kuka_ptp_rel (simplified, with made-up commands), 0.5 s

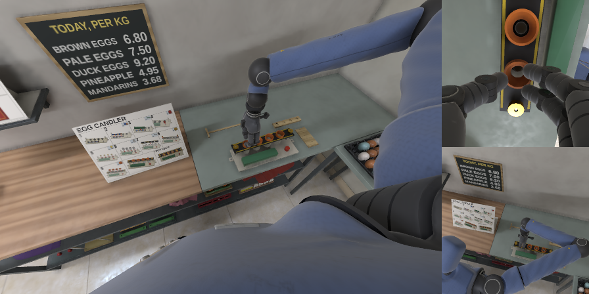R joints 99 51 -118 127 -69 -8 -22, 571 -276 116, 0 0 -100, -100 -9 0, 18, tips 0 -21 176, 15 19 178, -15 19 178. Torso joints 806. Base. Head -14 56. Camera 125 -25 790, 54 -13 -83, -25 -97 0

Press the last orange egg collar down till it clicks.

PTP_REL {A1 5.27, A2 0.74, A3 0.96, A4 1.95, A5 -2.61, A6 4.90, A7 1.47}
GRIP(60.1)
SET_thumb({thumb_x 0.0, thumb_y -20.6, thumb_z 0.0})
SET_index({index_x 0.0, index_y 21.0, index_z -0.1})
SET_middle({middle_x 0.0, middle_y 20.8, middle_z -0.1})
SET_torso({t1 -1.7})
